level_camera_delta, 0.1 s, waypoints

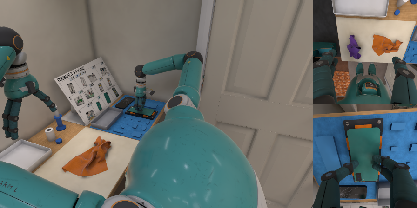R -80 620 1016, 0 100 0, -34 0 -94, 31, tips 0 -23 143, 12 25 145, -12 25 145. L -372 350 492, 0 100 0, 34 0 94, 126, tips 0 75 145, 12 -74 147, -12 -74 147. Base. Camera 664, 1 50 86, 100 -2 0

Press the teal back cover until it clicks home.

R501501502500502499479t500519493i500485496m500485496 L500500500500500500500 B500500500
